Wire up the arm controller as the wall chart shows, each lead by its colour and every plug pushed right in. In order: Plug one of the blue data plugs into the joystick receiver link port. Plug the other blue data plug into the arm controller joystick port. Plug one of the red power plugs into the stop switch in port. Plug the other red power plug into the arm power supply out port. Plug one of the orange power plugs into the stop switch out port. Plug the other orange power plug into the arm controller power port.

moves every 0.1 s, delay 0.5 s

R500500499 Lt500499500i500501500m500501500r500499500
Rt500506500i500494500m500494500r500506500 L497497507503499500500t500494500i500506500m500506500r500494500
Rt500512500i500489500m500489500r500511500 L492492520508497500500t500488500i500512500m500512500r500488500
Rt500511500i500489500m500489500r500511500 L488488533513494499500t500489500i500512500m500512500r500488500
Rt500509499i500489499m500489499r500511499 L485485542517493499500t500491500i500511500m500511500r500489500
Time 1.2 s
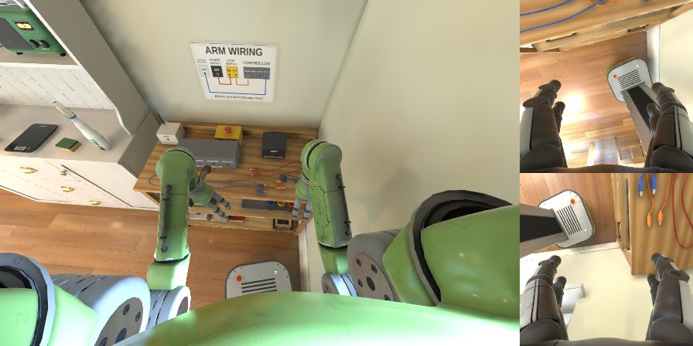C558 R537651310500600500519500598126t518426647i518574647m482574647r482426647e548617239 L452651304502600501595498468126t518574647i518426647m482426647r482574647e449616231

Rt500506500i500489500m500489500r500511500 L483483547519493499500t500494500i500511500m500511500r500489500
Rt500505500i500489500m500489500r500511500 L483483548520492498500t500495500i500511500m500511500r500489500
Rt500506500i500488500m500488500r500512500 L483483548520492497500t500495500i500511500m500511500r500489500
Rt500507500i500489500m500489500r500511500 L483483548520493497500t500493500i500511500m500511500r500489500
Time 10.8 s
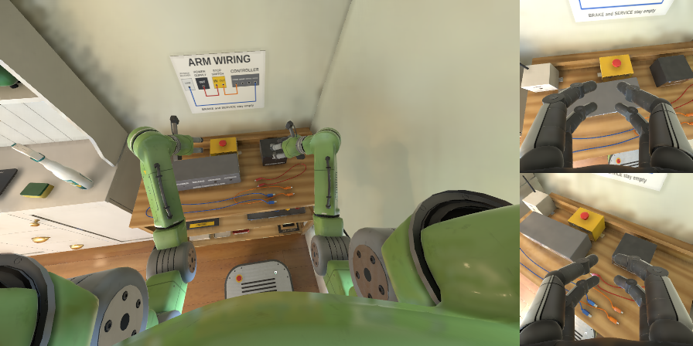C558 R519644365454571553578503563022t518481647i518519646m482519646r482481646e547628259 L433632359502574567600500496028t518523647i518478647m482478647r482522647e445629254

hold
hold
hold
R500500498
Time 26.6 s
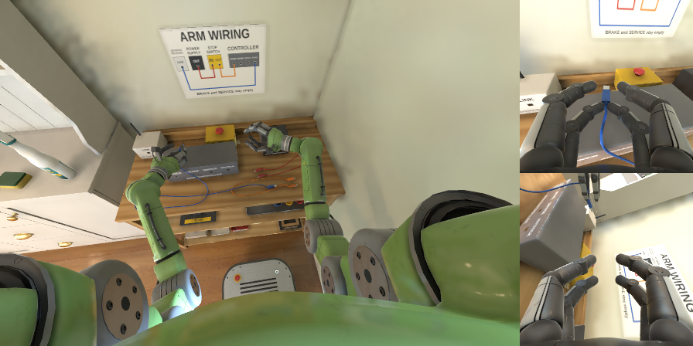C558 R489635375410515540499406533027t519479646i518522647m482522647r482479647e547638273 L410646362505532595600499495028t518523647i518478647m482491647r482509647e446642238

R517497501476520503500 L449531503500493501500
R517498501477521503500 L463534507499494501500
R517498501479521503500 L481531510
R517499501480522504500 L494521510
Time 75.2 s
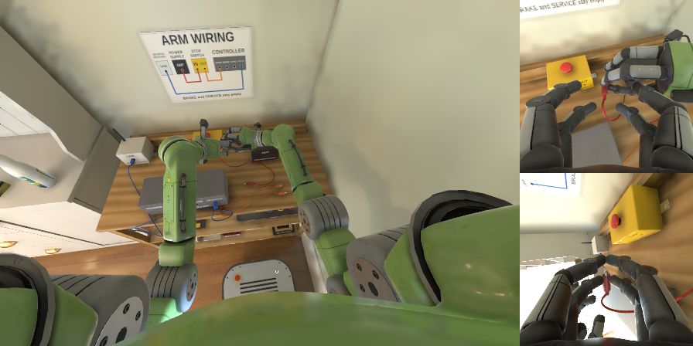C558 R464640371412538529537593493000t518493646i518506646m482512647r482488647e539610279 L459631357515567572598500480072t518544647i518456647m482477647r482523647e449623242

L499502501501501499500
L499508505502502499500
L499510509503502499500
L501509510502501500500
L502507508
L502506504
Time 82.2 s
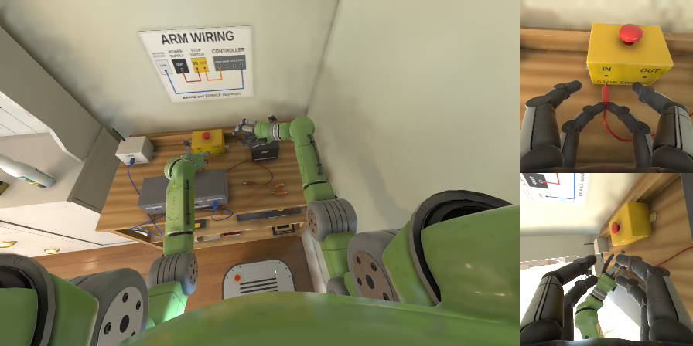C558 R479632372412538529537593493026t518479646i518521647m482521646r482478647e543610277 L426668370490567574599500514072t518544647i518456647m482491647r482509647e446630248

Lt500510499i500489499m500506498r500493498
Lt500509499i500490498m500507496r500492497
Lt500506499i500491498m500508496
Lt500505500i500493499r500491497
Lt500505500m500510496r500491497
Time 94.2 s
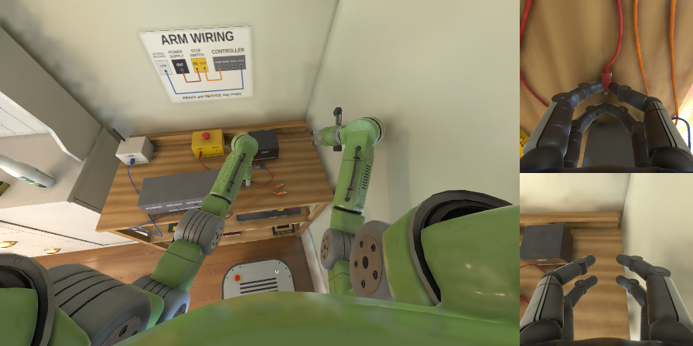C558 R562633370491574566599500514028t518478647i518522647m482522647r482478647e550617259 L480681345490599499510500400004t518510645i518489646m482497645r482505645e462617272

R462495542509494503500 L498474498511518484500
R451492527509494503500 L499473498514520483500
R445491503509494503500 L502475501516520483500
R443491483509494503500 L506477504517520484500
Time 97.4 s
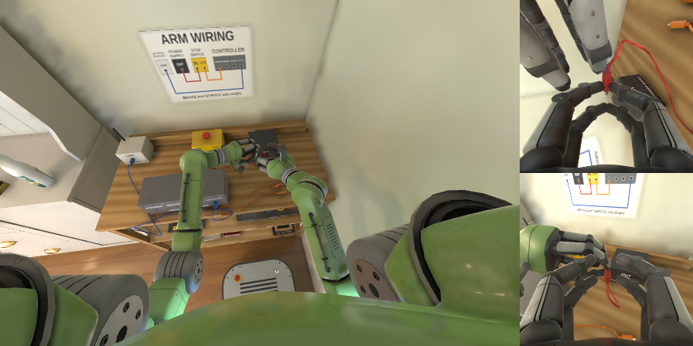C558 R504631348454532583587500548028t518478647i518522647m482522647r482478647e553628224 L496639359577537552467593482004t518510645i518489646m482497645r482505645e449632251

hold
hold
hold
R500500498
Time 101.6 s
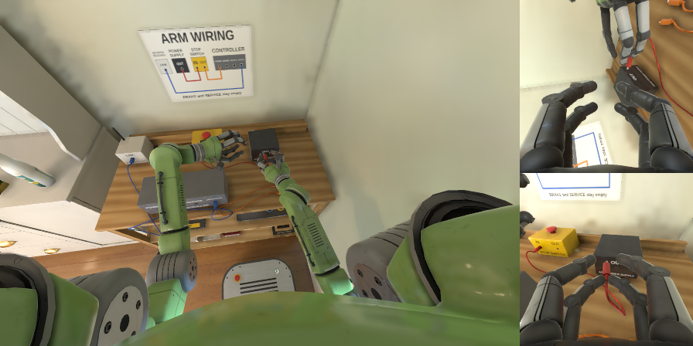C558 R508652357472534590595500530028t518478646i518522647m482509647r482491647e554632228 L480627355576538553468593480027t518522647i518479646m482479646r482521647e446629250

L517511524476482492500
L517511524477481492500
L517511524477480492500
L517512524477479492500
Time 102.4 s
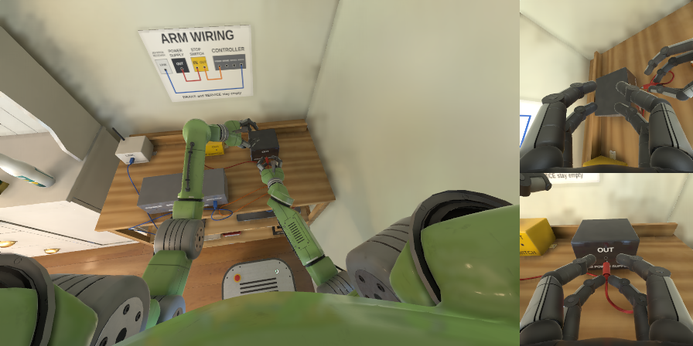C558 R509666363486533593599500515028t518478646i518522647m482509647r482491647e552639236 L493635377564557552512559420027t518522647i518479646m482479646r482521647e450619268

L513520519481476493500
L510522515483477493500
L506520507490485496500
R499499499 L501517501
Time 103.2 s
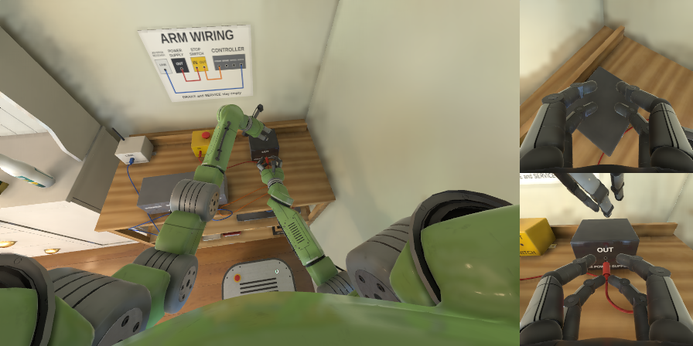C558 R509666363486533593599500515028t518478646i518522647m482509647r482491647e552639235 L505650395547574548571501429027t518522647i518479646m482479646r482521647e460606288

L500508499
L500512499
L500514499m500499501r500501501
L500516498r500501501
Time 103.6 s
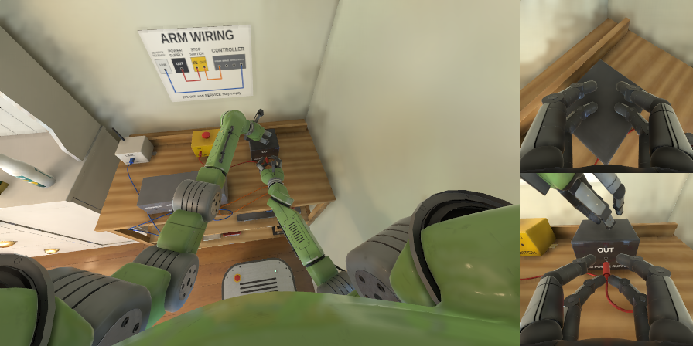C558 R509666363486533593599500515028t518478646i518522647m482509647r482491647e552639236 L505656395546574549572500431027t518522647i518479646m482479646r482521647e461607289

hold
hold
Lm500499502r500501502
L500517498
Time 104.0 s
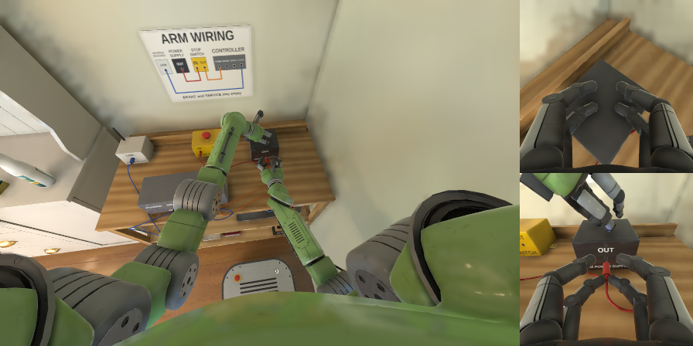C558 R509666364486533593599500515028t518478646i518522647m482509647r482491647e552639237 L505657396547573549573500431027t518522647i518479646m482479646r482521646e461608290

R500501503 Lm500498502r500501502
L500517498
hold
R500501502 Lm500497502r500502502
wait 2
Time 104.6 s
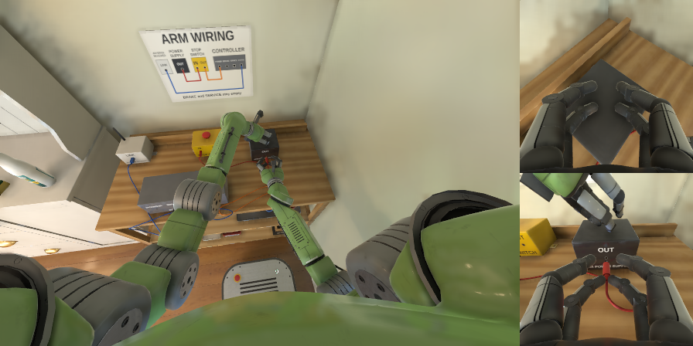C558 R509666364486533593599500515028t518478646i518522647m482509647r482491647e552639237 L505657397546573550573500431027t518522647i518479646m482480646r482521646e461608291

R500503504
R499506509499500500500 Lm500496502
R498508512498501500500 Lr500502503
R497508513498501500500 Lm500496503
R498506511
R499505507 Lm500496502
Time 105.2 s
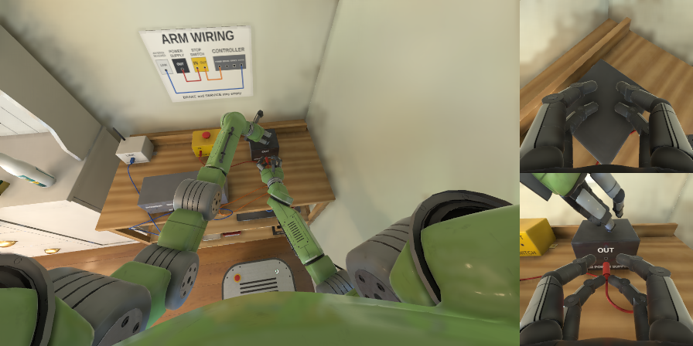C558 R509666365486533593599500515028t518478646i518522647m482509647r482491647e552639238 L505657397546573550573500431027t518522647i518479646m482480646r482521646e461608291

R500503505 Lm500495502
R500502505
R499501505 Lr500503502
R499500506 Lm500494502
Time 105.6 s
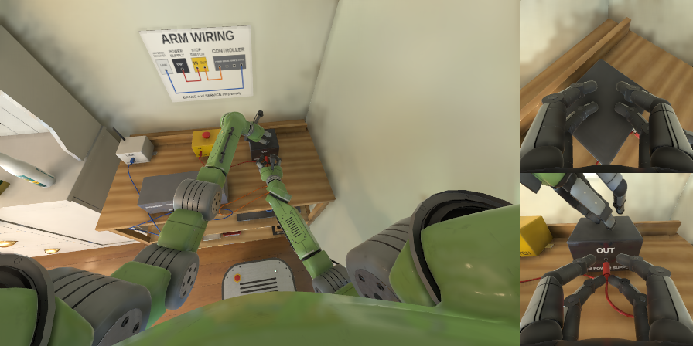C558 R508669368487534593599500514028t518478646i518522647m482509647r482491647e550640242 L505657397546573550573500431027t518522647i518479646m482479646r482521646e461608291

R499500506
R499499507m500498500r500501500
R500499508500500500500m500496499 Lm500494501r500504501
R500500509m500495499 L500518498r500505501
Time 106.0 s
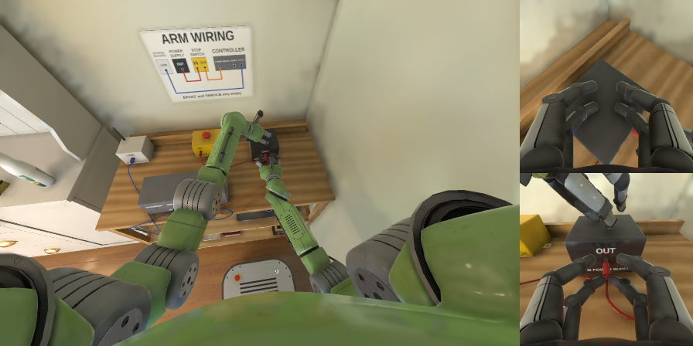C558 R508670371487535593599500514028t518478646i518522647m482509647r482492647e549640244 L505657397547573549573500431027t518522647i518479646m482480647r482521647e461608291

R499502508m500493498
R498501509m500493498 L500518498
R498499510 Lr500506502
R498498511 L499518498
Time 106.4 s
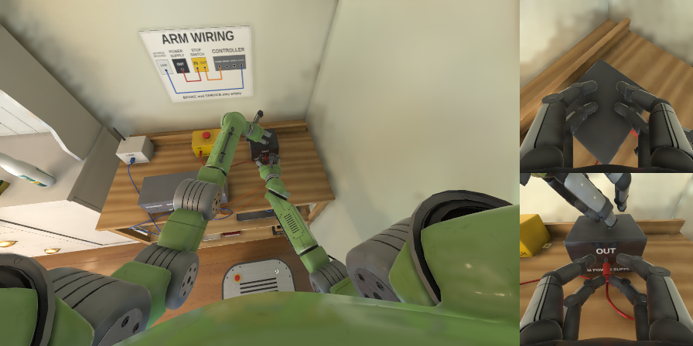C558 R507670371487535593599500514028t518478646i518522647m482510647r482492647e548640245 L505657397546573550573500431027t518522647i518479646m482479647r482520647e461608291

R499498512 L499519498m500496502r500507502
R499499513 Lr500508503
R499499514
R499500513 L499519497m500497502r500509503
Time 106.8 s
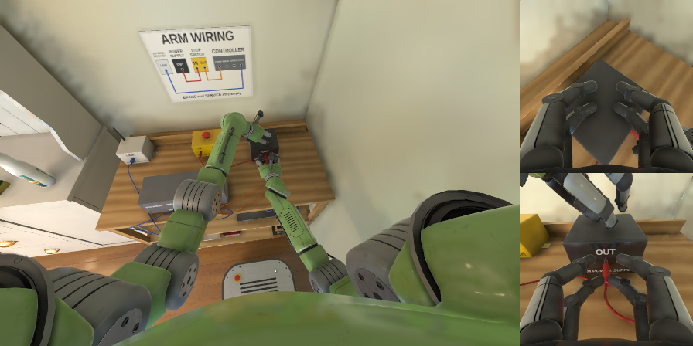C558 R507671372487536592599500514028t518478646i518522647m482509646r482490647e548640246 L505657397546573550573501431027t518522647i518479646m482478646r482519646e460608291

R498499511
R497498512 Lr500509503
R497497512 L500520496m500497502
R499499509r500503499 Lr500510503
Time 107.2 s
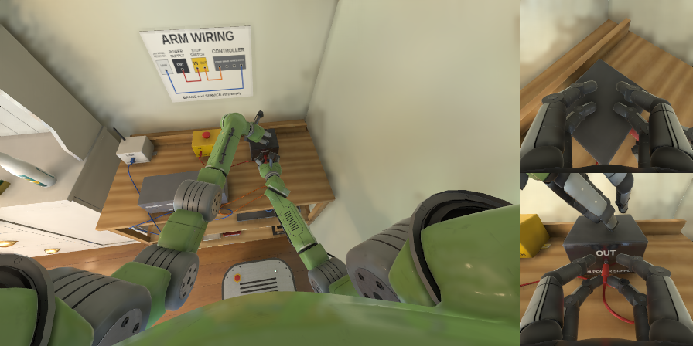C558 R507670373487536592599500514028t518478646i518522647m482507646r482489647e547640247 L505657397546573551573501431027t518522647i518479646m482477646r482519646e460608291

Rr500501500 Lm500497502
hold
R500498501r501501500 L500519497r500510503
R500499497r501501500 L500519498
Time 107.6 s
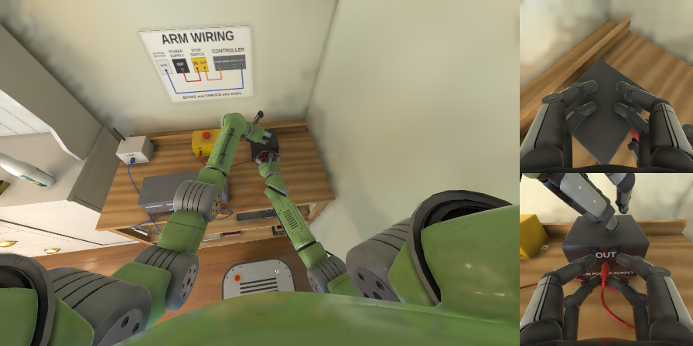C558 R507670375487536592599500514028t518478646i518522647m482506646r482488648e547640248 L505657397546573550573501431027t518522647i518479646m482478647r482520646e460608291

R501502493r500503499 L500518498r500510503
R502503492 L500517498
R502503495 L500517498
Lm500495502
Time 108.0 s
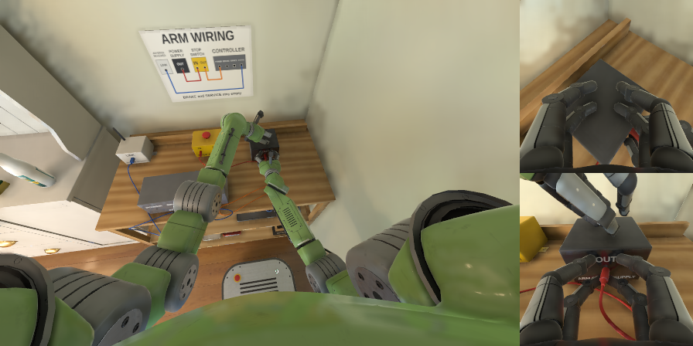C558 R507670376487536592599500514028t518478646i518522647m482506646r482489648e546640248 L505657396546573550573501431027t518522647i518479646m482478647r482520646e461608290

Rr500502500
R500500501 Lm500494502
hold
hold
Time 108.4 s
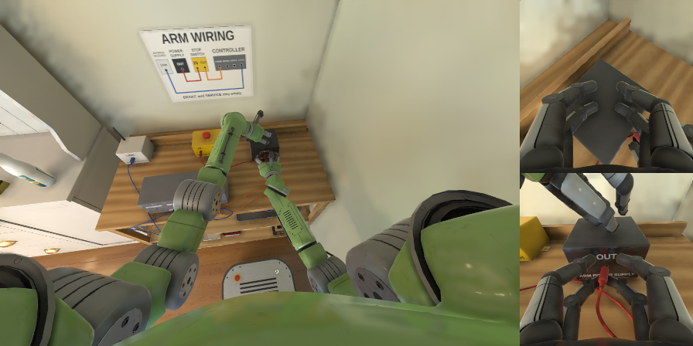C558 R507670373487535593599500514028t518478646i518522647m482504645r482490648e548640246 L505657397546573550573501431027t518522647i518479646m482480647r482522646e461608291

Rt500504500i500496500m500506501r500496499 Lm500493502
Rt500500501i500500499m500518501r500488498 Lr500508504
R500501499t500499500i500501500
R501501497i500502500 Lm500493502
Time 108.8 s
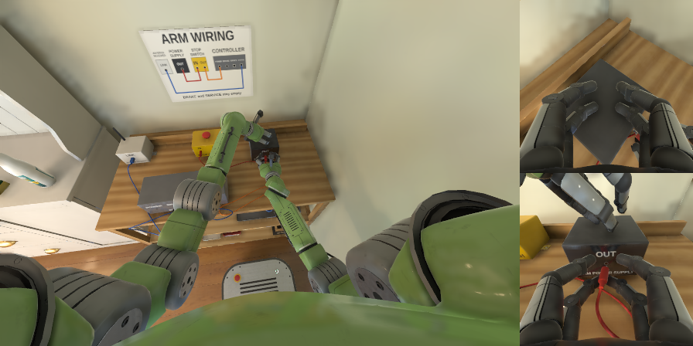C558 R507670373487535593599500514028t518478646i518522647m482504645r482490648e548640245 L505657397547573550572501431027t518522647i518479646m482480647r482522646e461608291

R501501495
R501500495 Lm500493501r500509503
R501495495m500501500
R501489495
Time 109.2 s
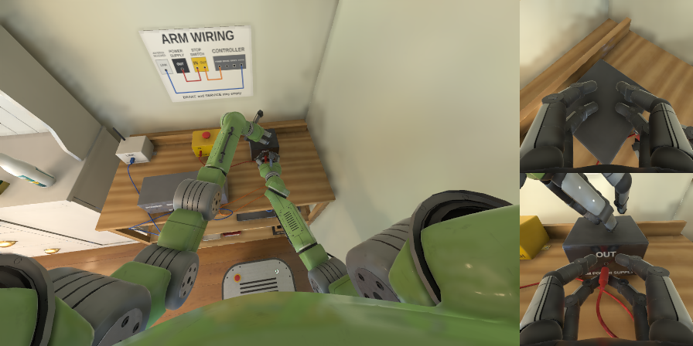C558 R507670373487535593599500514025t518480647i518521647m482506646r482489647e548640245 L505657397547573550572501431027t518522647i518479646m482480647r482522646e461608291

R501485493
R502481492 Lm500494502
R502480491
R502480492 Lr500510503
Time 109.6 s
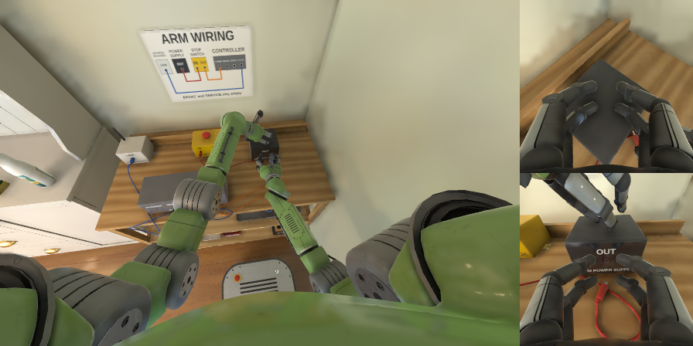C558 R508670371487535593599500514028t518478647i518522646m482522646r482478646e549640244 L505657397547573549572500431027t518522647i518479646m482479647r482521647e461608291

R501480492
R501480492
R501484494
R501490497
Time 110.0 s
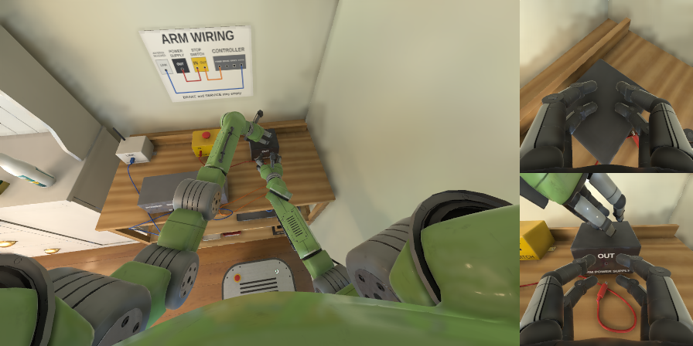C558 R508663367487535593599500514028t518478647i518522646m482522646r482478646e550639240 L505657397547573549572500431027t518522647i518479646m482478646r482521647e461607291

R501495499
hold
Lr500510503
hold
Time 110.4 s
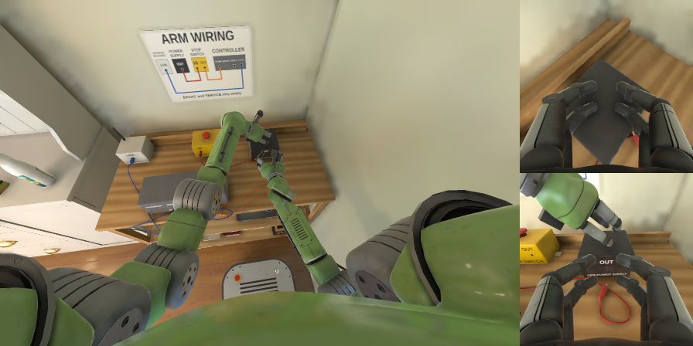C558 R509654363487535593599500514028t518478647i518522646m482522646r482478646e552636237 L505657397547573549572500431027t518522647i518479646m482478646r482521647e461607291

hold
Lm500494503
R498509505497503500500t500503499i500496499m500496499r500503499
R495524511493507500500t500513496i500482494m500482494r500517494
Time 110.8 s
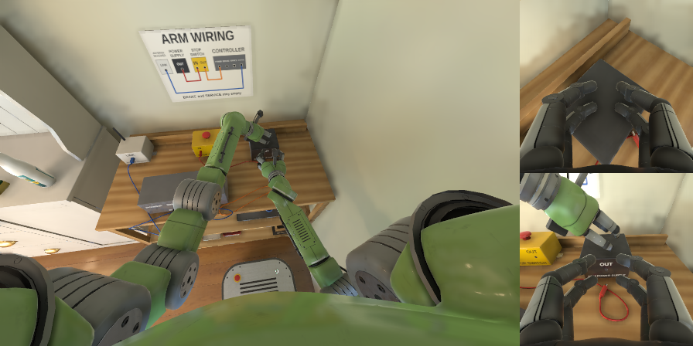C558 R509651362487535593599500514028t518478647i518522646m482522646r482478646e553636236 L505657397547573549573500431027t518522647i518479646m482478646r482521647e461608291

R494534515491511500500t500503499i500495499m500495499r500504499 Lm500494502
R493537515490513500500t500512496i500483493m500483493r500517494
R493537515490513500500t500494502i500509503m500509503r500492503
R493537515490513500500r500492503
R495532512492510499500t500492503
R498523506
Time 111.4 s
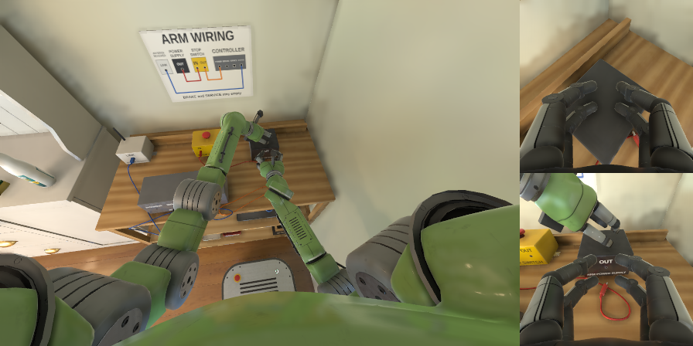C558 R508656364491539592600501509020t518482645i518517645m482517645r482482645e551637240 L505657397547573550573500431027t518522647i518479646m482479647r482522647e460608291

R500514501 Lm500493502
R501509500
R500504501
hold
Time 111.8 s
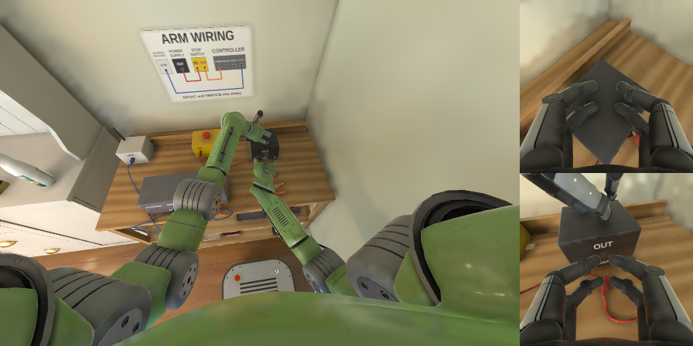C558 R506672369509551585599500490016t518483645i518515645m482515645r482485645e543639252 L505657397547573550573500431027t518522647i518479646m482479647r482522647e461608291

Rr500499501 Lm500493502
hold
Lr500509502
Rm500486497r500515495 Lm500492502
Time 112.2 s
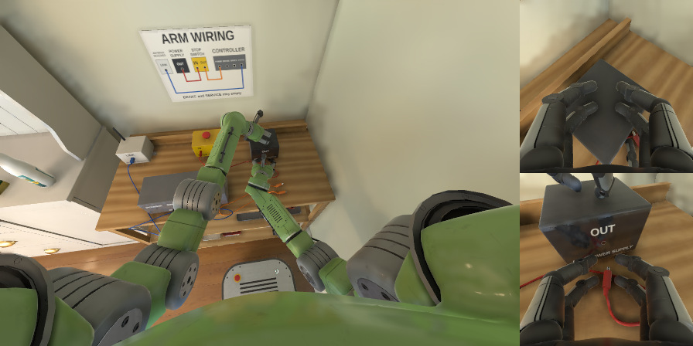C558 R505679371513554583599499486024t518480646i518520646m482520646r482481646e541639256 L505657397547573549573500431027t518522647i518479646m482479647r482522647e461608291

R501503501499500500500m500484494
Rm500484494r500515495 L501517498r500508503
Rm500483492
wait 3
Rr500510496
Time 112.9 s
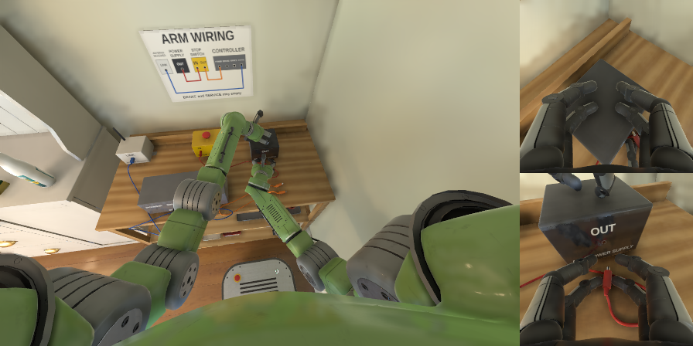C558 R505679371512554583599499486024t518480646i518520646m482514645r482489644e541639256 L505657397547573550573500431027t518522647i518479646m482479646r482522646e461608291

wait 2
R500499501498497500500
R501495501497493500500 Lm500492503
R502491502497490500500 Lr500508503
R502489503496488500500
R503489505496487500500
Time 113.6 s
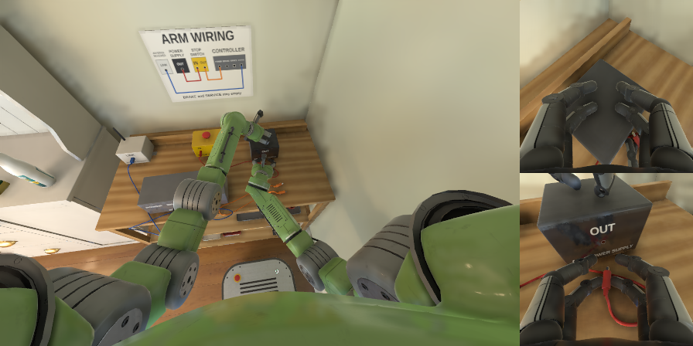C558 R505680371512555583599499486024t518480646i518520646m482512644r482488644e541639256 L505657397547573549573500431027t518522647i518479646m482479646r482522646e461607291

R504489507496487501500 Lm500491503r500507503
R504491507496487501500
R504491508497487500500
R503493507498490500500
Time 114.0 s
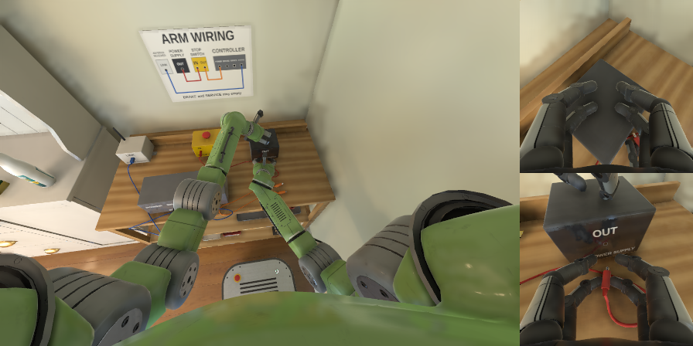C558 R506678371507557582600499492024t518480646i518520646m482511644r482488644e543638254 L505657397547573549573500431027t518522647i518479646m482479646r482522646e461607291

R502496505499493500500
R501499503499496500500
hold
hold
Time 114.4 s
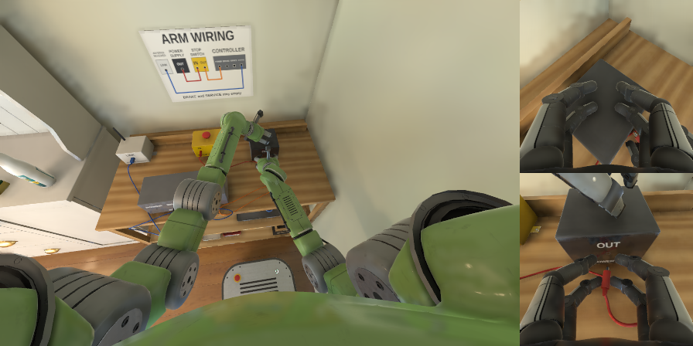C558 R506673373490562578599500513024t518480646i518520646m482511644r482488644e544636254 L505657397546573550573500431027t518522647i518479646m482479647r482522647e461607291

hold
hold
hold
hold
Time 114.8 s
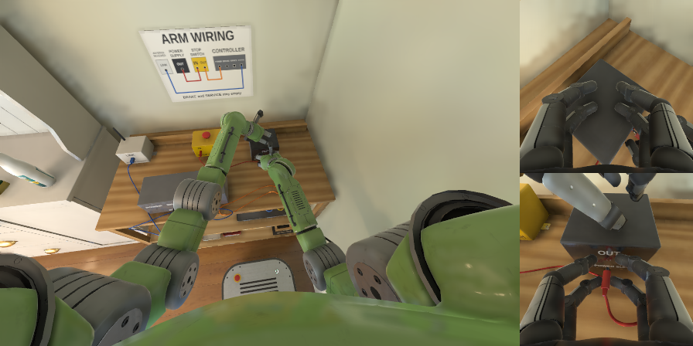C558 R507671374481563575597500525024t518480646i518520646m482511644r482487644e544635255 L505657397546573549573500431027t518522647i518479646m482479647r482522647e461607291

hold
Rt500477500i500514501
Rt500470502i500519503
Rt500472501i500519502
Rt500477498i500519501
Rt500481498i500519500 Lm500491502r500507503
R501501503t500485498i500519499
Rt500489499i500519499
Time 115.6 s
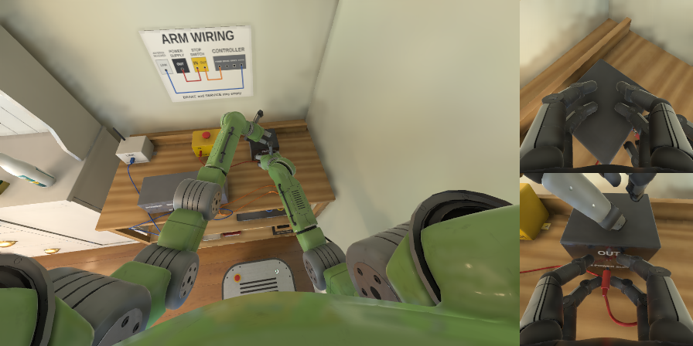C558 R507671374481564575597500525041t518469647i518526647m482511644r482487644e544635255 L505657397546573549573500431027t518522647i518479646m482479647r482522647e461607291

Rt500490498i500519497
Rt500491498i500519497
Rt500491498i500519496
Lr500508503
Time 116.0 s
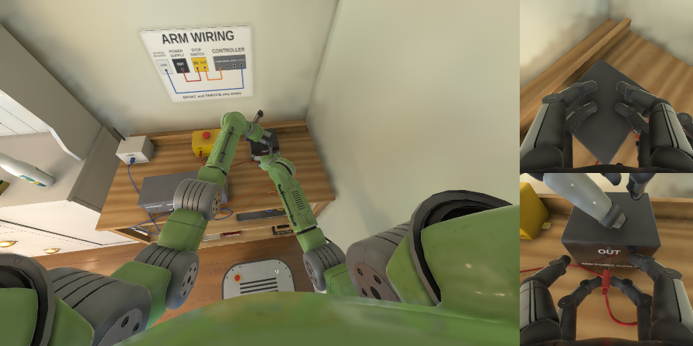C558 R507671374481564575597500525083t518441647i518540648m482511644r482487644e544635255 L505657397546573550573500431027t518522647i518479646m482478647r482521647e461607291

Lm500492503
R500501502500499500500t500492497i500507499
R500503504502497501500t500492496
R500503506504496501500t500492496i500505499 Lr500508503
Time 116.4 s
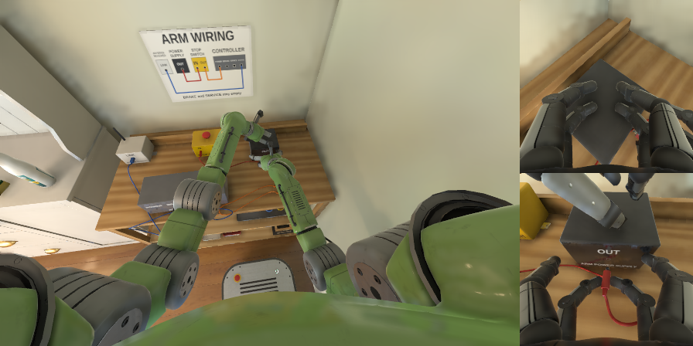C558 R507671374481564575597500524120t518425644i518562646m482511644r482487644e544635255 L505657397547573549573500431027t518522647i518479646m482478646r482521647e461607291

R500503507t500493496i500505499
R500502507i500503500
R500502506t500495497
R499502505
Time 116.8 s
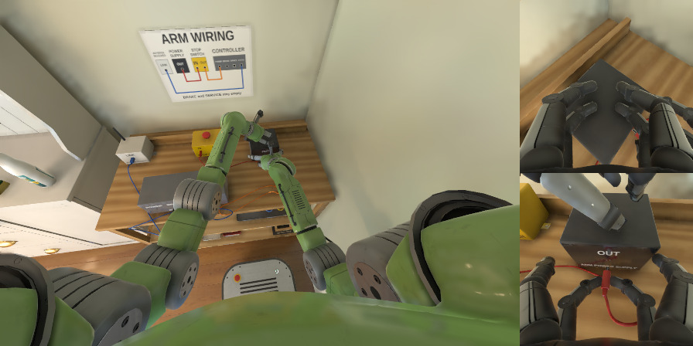C558 R507671375480563575597500526126t518417642i518575643m482511644r482487644e544635255 L505657397547573549573500431027t518522647i518479646m482478647r482521647e461607291

R499501504
R500501503
hold
R500501504
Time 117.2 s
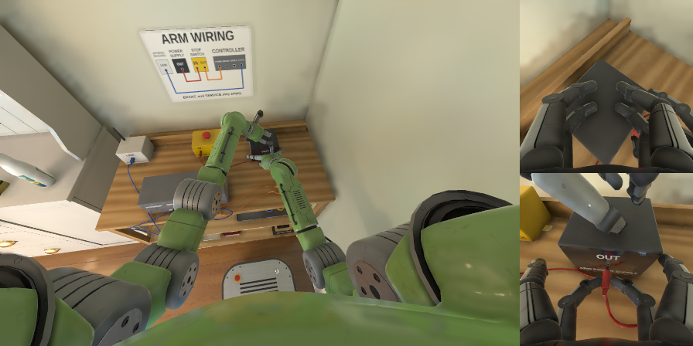C558 R507672377478561576596500528126t518409638i518581642m482511644r482487644e544636256 L505657397546573549573500431027t518522647i518479646m482479647r482522647e461607291

hold
hold
R500500503501500500500 Lm500491502
hold
